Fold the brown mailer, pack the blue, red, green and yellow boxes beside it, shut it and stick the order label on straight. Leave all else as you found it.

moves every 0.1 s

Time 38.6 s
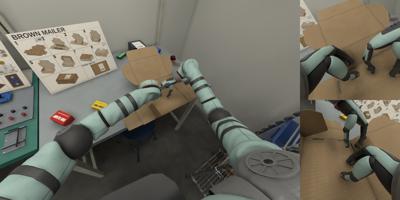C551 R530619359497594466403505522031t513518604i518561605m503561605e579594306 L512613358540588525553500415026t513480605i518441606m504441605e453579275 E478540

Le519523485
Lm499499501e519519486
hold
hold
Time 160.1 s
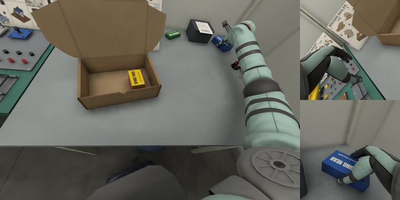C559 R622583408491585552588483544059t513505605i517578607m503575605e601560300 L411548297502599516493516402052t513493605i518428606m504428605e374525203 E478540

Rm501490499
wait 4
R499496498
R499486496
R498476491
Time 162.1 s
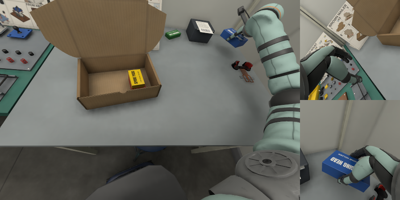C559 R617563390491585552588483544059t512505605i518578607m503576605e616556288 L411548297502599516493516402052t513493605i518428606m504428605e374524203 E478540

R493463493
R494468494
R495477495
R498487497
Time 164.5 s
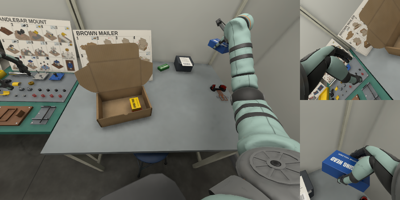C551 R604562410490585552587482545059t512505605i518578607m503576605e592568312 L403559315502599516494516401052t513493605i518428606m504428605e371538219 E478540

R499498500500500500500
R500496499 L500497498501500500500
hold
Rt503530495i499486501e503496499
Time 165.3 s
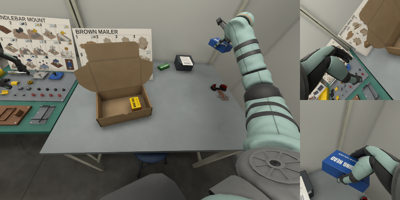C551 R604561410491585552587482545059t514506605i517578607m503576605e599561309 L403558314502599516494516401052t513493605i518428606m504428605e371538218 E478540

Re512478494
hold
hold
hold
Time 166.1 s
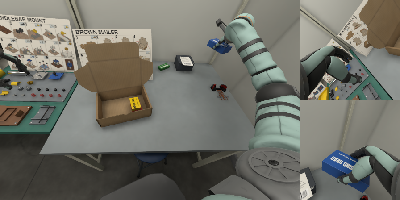C551 R602562408489585551586482548059t514506605i517578607m503576605e604556305 L403559314502599516494516401052t513493605i518428606m504428605e371538218 E478540

R470507474500485500500e521503480
R466509470500483500500
R464510469499481501500t501530495
R464510470499481501500
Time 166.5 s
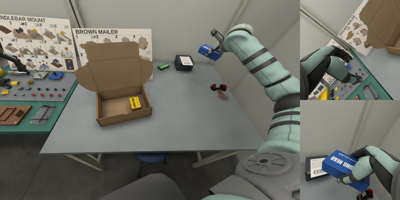C551 R588567396476585547571482568059t514506605i517579607m503576605e614557296 L403558314502599516494516402052t513493605i518428606m504428605e371538218 E478540

R463510470499481500500
R463510470499481500500
R464510470499481501500
R463510470499480501500
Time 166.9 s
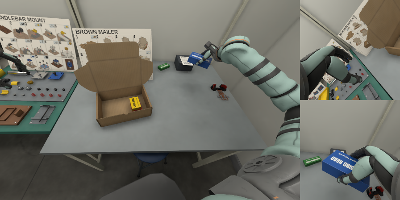C551 R569573382463585537546482587059t513506605i517579607m503576605e619559288 L403558314502599516494516402052t513493605i518428606m504428605e371538218 E478540

R462510470500480500500
R461511469500481500500t500530495i500486501
R460512469499481501500
R458511468499481501500
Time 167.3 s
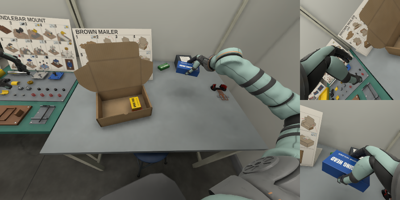C551 R552579368454585525520483596059t512506605i518578607m503576605e621563285 L403558314502599516494516401052t513493605i518428606m504428605e371538219 E478540

R458511469500481500500
R458511469500481500500e493515505
R457510470499482501500
R455510472499484501500
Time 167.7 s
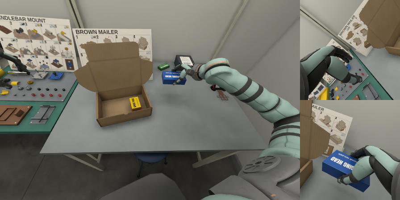C551 R535583357450585513497483598059t512506605i518578607m503576605e618568287 L403558314502599516494516402052t513493605i518428606m504428605e371538219 E478540

R453508475500487500500
R451506478500490500500
R449504481500492501500
R448503483500494501500e461525527
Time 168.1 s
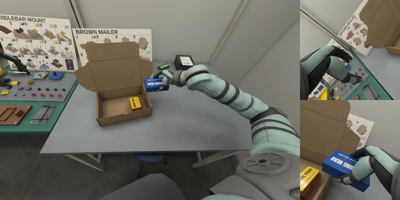C551 R514588347448585505481483597059t512506605i518578607m503576605e608575297 L403558314502599516494516401052t513493605i518428606m504428605e371538219 E478540

R448502484500496500500
R447502484500497500500
R448502484500496501500
R449502485501496501500
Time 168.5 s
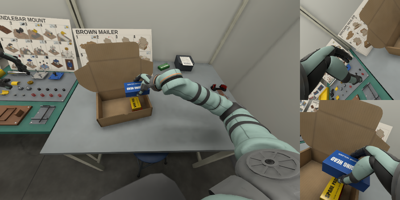C551 R488590340448585501475483595059t512506605i518578607m503576605e588584307 L403559314502599516494516401052t513493605i518428606m504428605e371538218 E478540

R449502485501497500500
R450504485500497500500t503529495i499487501 L501498499
R456510487500497501500
R465519489500497501500
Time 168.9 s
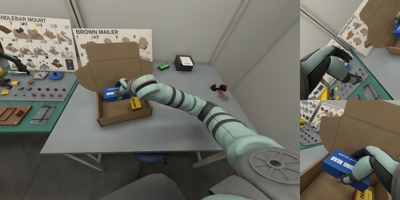C551 R469593335448586500471483594059t513506605i517579607m503576605e568590311 L403559314502599516494516401052t513493605i518428606m504428605e372538219 E478540

R481530494
R496538498
R502538499
R502534499e506512489
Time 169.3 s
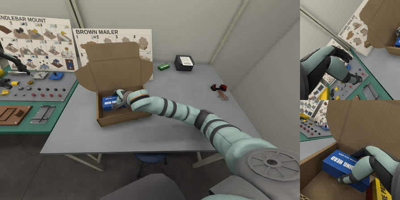C551 R464611333448585499470483594059t513506605i517579607m503576605e565597306 L403558314502599516494516402052t513493605i518428606m504428605e371538218 E478540

R501525500e504507493
R501516500t500522498i500490501m501491500e502505495
R501508499t500508500i500497501m500497500
Rt500499500i500501500m500501500
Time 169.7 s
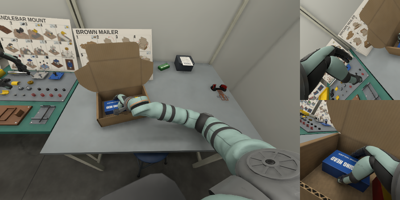C551 R464617333448585499470483594062t513505605i517581607m503577606e567600303 L403558314502599516494516402052t513493605i518428606m504428605e372538219 E478540

Rt500499500m500501500
Rt500499500i499500500m500502500
Rt500499500i500501500m500502500
Rt500493500i500503500m500506500
Rt500490499i500504499m500507500
Rt500492499i500505498
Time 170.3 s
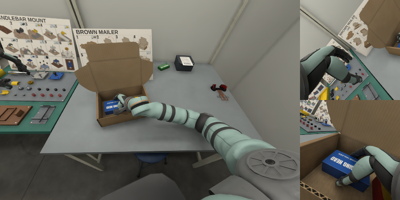C551 R464617333448585499470483594075t513497605i518585606m503583606e567600303 L403559314502599516494516402052t513493605i518428606m504428605e372538219 E478540

Ri500506498
Ri500504499
Ri500502499
hold
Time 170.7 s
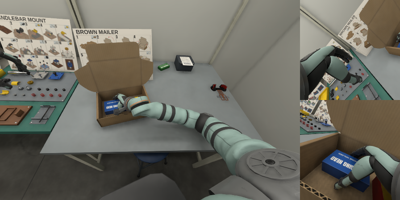C551 R464618333448585499470483594081t513493604i518589604m503586606e567600303 L403558314502599516494516402052t513493605i518428606m504428605e372538219 E478540

hold
Ri500499500
Ri500498501
Ri500497501
hold
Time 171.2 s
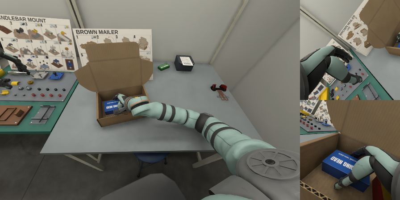C551 R464618333448585499470483594081t513493604i518587605m503586606e567600303 L403558314502599516494516402052t513493605i518428606m504428605e372538219 E478540

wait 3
R502498500
R503498500
hold
hold
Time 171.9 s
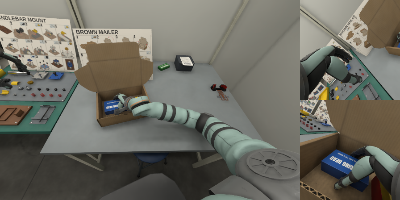C551 R464617333448585499470483594080t513493604i518585605m503586606e567600303 L403558314502599516494516402052t513493605i518428606m504428605e372538219 E478540

hold
R501484500
R501468499
R501456499e492483515
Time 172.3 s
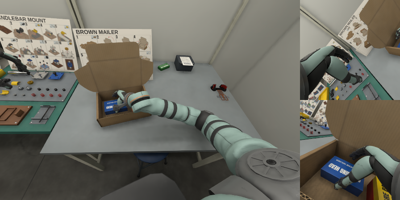C551 R464611333448585499470483594080t513493604i518585605m503586606e566598305 L403558314502599516494516402052t513493605i518428606m504428605e372538219 E478540

R503450500t500501500e492478519
R514453502501500497500e502475517
R527460505502499494500m501499499
R540472508503498492500
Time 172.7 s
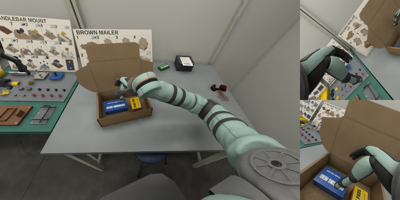C551 R473590335453588500468482593079t513494604i518585605m503585605e568588313 L403559314502599516494516402052t513493605i518428606m504428605e372538219 E478540

R548483510504498491500i500499500m500499500
R551487511504498490500
R552488511504498490500t500501500i500499500m500499500
R551487512504499490500m500499500
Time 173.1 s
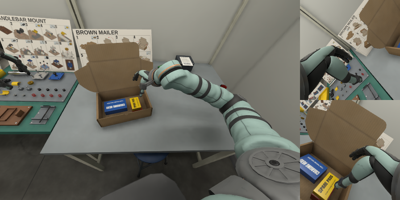C551 R495585340466594505463481591077t513494604i518584605m503584605e586577312 L403559314502599516494516402052t513493605i518428606m504428605e371538218 E478540

R550487513504499489500t500502500i500499500
R549486515504498489500t500501500
R548485517503498490500m500499500
R547484518504499490500e528477484
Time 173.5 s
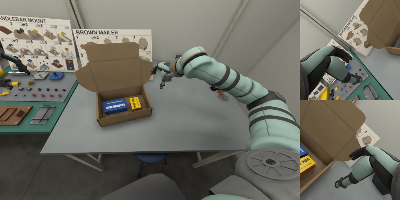C551 R516579348480597510458482589075t513496604i517583605m503583605e603565306 L403559314502599516494516402052t513493605i518428606m504428605e371538219 E478540

R546483520504499490500t499501500i500499500m500499500e523479484
R543482524504498490500e517480487
R539482528504498489500m500499500e509483493
R532482534504499489500e500490502
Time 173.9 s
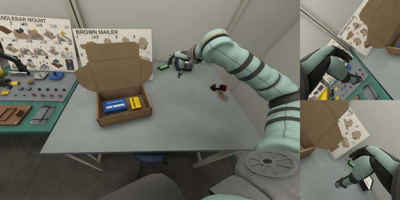C551 R533572358493599515453483587074t512497604i517582605m503583605e611556300 L403558314502599516494516402052t513493605i518428606m504428605e371538219 E478540

R525481540505499489500t500501500i500499500m500499500e490496511
R516481544505499490500
R509482547505499490500t500502500
R505482549505498490500t500501500m500499500
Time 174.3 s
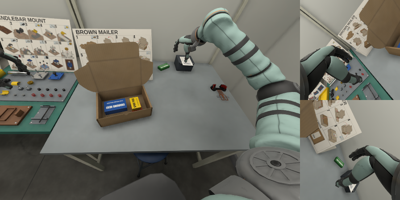C551 R542564381509597522448486584071t512498604i517581605m503582605e604554307 L403558314502599516494516401052t513493605i518428606m504428605e371538219 E478540

R502482549505498490500i500499500
R496484548506499490500m500499500
R490486548506499490500m500499500
R484488548506498489500m500499500
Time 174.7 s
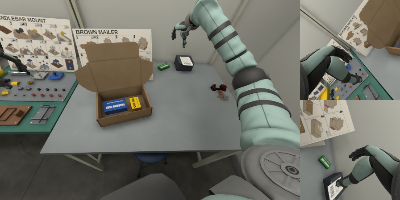C551 R541558400521594527444489582070t512498604i517580605m503581605e586552318 L403558314502599516494516401052t513493605i518428606m504428605e371538218 E478540

R480489546506498489500t500501500m500499500
R481491537506499491500
R485493525505500493500
R491495513
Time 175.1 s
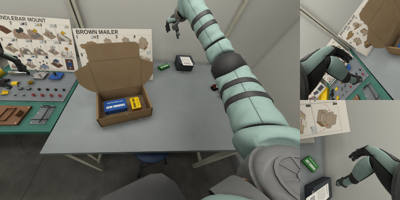C551 R535555417532589533441492581068t513499604i517580605m503580605e566545324 L403559314502599516494516401052t513493605i518428606m504428605e372538218 E478540

hold
hold
hold
hold
hold
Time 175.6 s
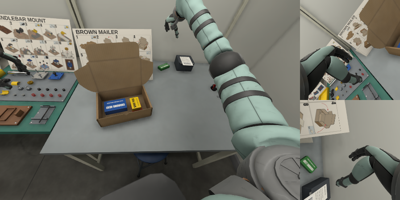C551 R534555419533588534441491580068t513499604i517580605m503580605e564544324 L403558314502599516494516402052t513493605i518428606m504428605e371538218 E478540

hold
R499498497
hold
hold
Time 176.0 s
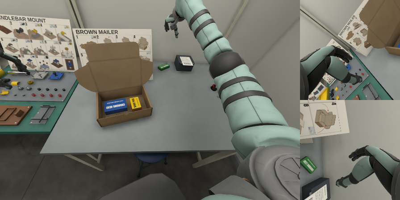C551 R534555418533588534441491580068t513499604i517580605m503580605e564544324 L403558314502599516494516402052t513493605i518428606m504428605e371538218 E478540

hold
R501502499 L500501499
R500510500e495514503 L500509500e499511505
R500518500499499500500e495527507 L500517501499500500500e497520507
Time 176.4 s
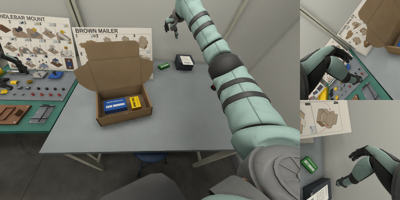C551 R534556418533588534441491580068t513499604i517580605m503580605e564546325 L403560314502599516494516402052t513493605i518428606m504428605e371539218 E478540

R500525501e498535509 L500524502e496527508
R500528501e500538509 L500527502e495528505
R500524499e501535508 L500524500e496525504
R501518497e500530508 L501518497500500500500e496523504
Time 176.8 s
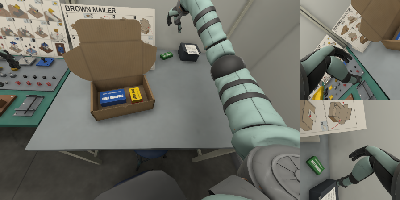C554 R537556411533588533441492580068t513499604i517580605m503580605e568548320 L406559307502599515494515401052t513493605i518428606m504428605e372535212 E478540

R501515497e499527508 L501515497e496522505
R501516498e499527508 L500516498e496522505
R501517499e499527509 L500516499e496522505
R501515498e499527509 L501515499e496522505
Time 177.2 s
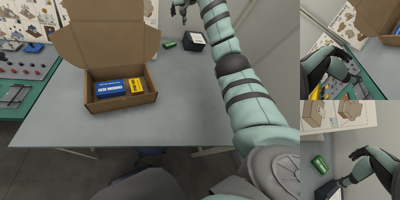C557 R541552405533588533442492581068t513499604i517580605m503580605e572549316 L409554302502599515493515401052t513493605i518428606m504428605e373532208 E478540

R501511497e498526509 L501512498e497521505
R501504496501501500500e497522510 L501506497501500500500e497519505
R502496496e497511506 L502498496e498511504
R501494497 L501496497
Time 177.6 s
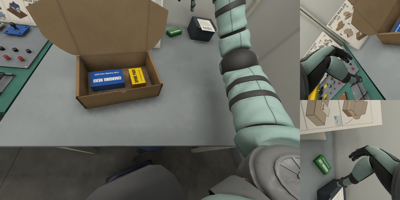C560 R545544398534588533443491582068t513499604i517580605m503580605e575548314 L412547296502599516493516402052t513493605i518428606m504428605e373529204 E478540

hold
hold
hold
R501515506t500499500
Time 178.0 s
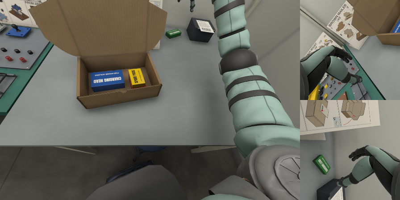C559 R544544399534588534443491582068t513499604i517580605m503580605e574548314 L412547296502599516493516402052t513493605i518428606m504428605e373529205 E478540

R502528513t500498500i500501500m500501500
R503538517
R503545520501499500500t500498500i500502500m500502500
R503548521
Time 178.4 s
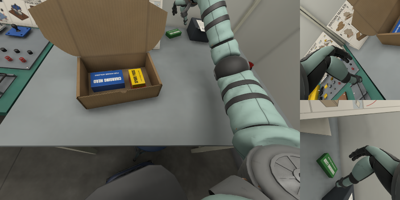C559 R545563407533588534442491581072t512497604i517582605m503582605e574554314 L412547296502599516493516402052t513493605i518428606m504428605e373529205 E478540

R504547520i501500500
R504542514i500499500
R503534507t500503500i500497500m500497500
R502525502t500508501i500496501
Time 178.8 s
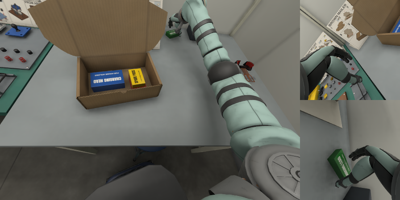C560 R546578413533588534442491581071t512497604i518581605m503581605e571559313 L412547296502599516493516402052t513493605i518428606m504428605e373529205 E478540

R502517500t500502500i500499500m500498500
R501508499
hold
Rt502498500
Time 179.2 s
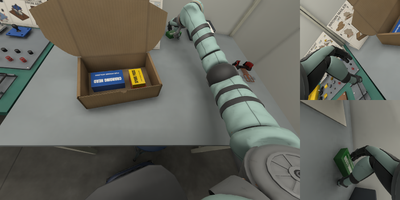C559 R546583414533588534442491581066t510501604i518579605m504580605e571561313 L412548296502599516493516402052t513493605i518428606m504428605e373529205 E478540

Rt502502500i500498500m500497500
Rt502508500i500492500m500491500
Rt502511500i500488500m500488500
Rt502512500i500488500m500488500
Rt503512500i500488500m500488500
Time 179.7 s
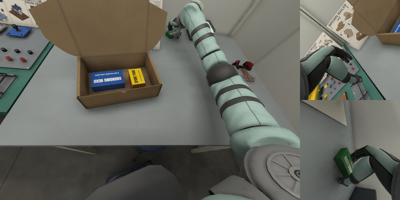C559 R547583414534588534442491581052t510506604i518570605m504570605e571561313 L412547297502599516493516402052t513493605i518428606m504428605e373530205 E478540

Rt503511500i500495500m500495500
Rt503511500i500495500m500495500
Rt503505500i500496499m500498499
Rt504516497i500489497m500494498
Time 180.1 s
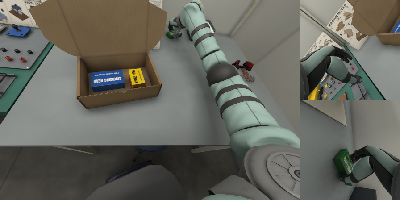C559 R547583414534588534442491581039t510511605i518562606m504563605e571561313 L412547297502599516493516402052t513493605i518428606m504428605e373530205 E478540

Rt505527494i499482495m500491497
Rt505530492i499482495m500491497
Rt506531492i499481495m500489497
hold
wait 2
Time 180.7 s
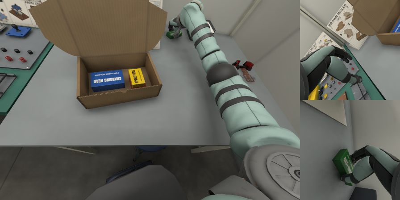C559 R547583414534588534442491581036t509512604i517560605m503561605e571561313 L412547296502599516493516402052t513493605i518428606m504428605e373530205 E478540

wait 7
R501498498
R501488497
R501475494
R502464485t503524495i500485496m500492498
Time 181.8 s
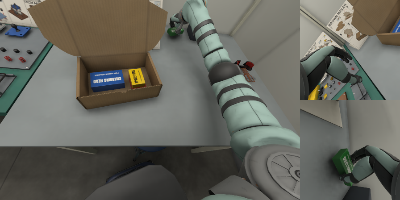C560 R547576412533588534442490581036t512512604i517560605m503560605e572559313 L412547296502599516493516402052t513493605i518428606m504428605e373529204 E478540

R503458476t502522495i500486496m500493498
R504457472t502526494i500484496m501492498
R504458471t502529493i499483495m501491498
R504458471t502531491i499481494m501490497
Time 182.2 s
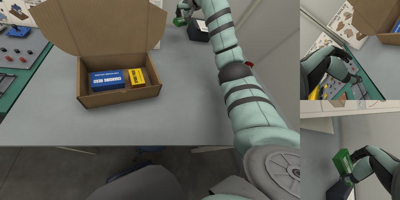C559 R548558400533588535442490581036t511512604i518560605m504561605e579558312 L412547296502599516493516402052t513493605i518428606m504428605e373529205 E478540

R504459472
R503465476
R502473482
R502484490
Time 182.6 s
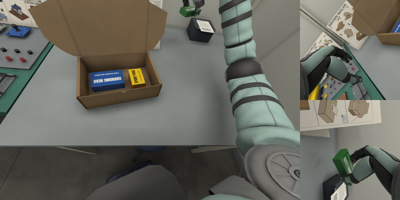C559 R549545391533588535442490581036t510513604i517560605m504561605e583553311 L412547296502599516493516402052t513493605i518428606m504428605e373529205 E478540

Rt503527493i500483495m500490497
Rt503522496i500486497m500492498
hold
R500497498e500497500
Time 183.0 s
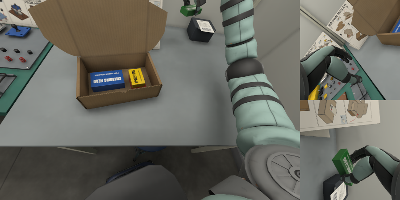C560 R549545391533588534442490581036t510512604i518560605m504561605e583552311 L412547296502599516493516402052t513493605i518428606m504428605e373529205 E478540

R500492497e501492499 L501493498501500500500
R501486497e499486497 L501487497e501492501
R502480497501500500500e498479494 L501481497501500501500e503485500
R501475497e497473492 L501476497e504480500
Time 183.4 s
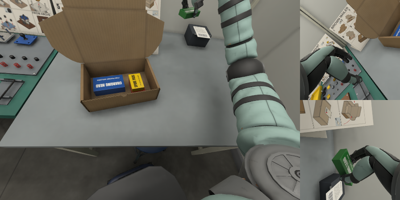C558 R548545394533588535442490581036t510512604i518560606m504561605e582553314 L411548299501598517493517402052t513493605i518428606m504428605e373532207 E478540

R501472497e495470493 L501473497e504479501
R500472498e494471494 L500473498e504480502
R500478499e494475494 L499478500e504482501
R500481499e495476493 L500481500e504483501
